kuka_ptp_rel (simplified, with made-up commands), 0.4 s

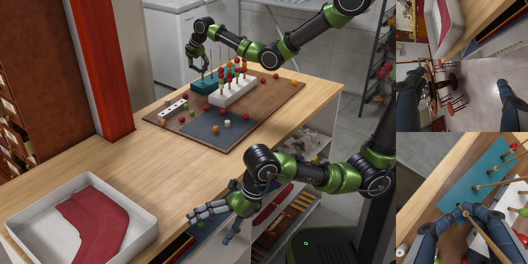R joints 35 40 68 9 -79 138, 608 -620 124, -19 -24 -95, -98 -4 21, 0, tips 0 -9 146, 12 8 147, -12 8 146. L joints 15 5 113 0 -104 0, 593 352 103, 78 20 -60, -58 -15 -80, 126, tips 0 75 145, 12 -74 147, -12 -74 147. Torso joints 636. Base. Camera 581 1011 861, 3 -83 -56, -100 0 -6

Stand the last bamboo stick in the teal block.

R: PTP_REL {A1 -0.25, A2 0.14, A3 -1.71, A4 -0.51, A5 1.39, A6 -0.12}
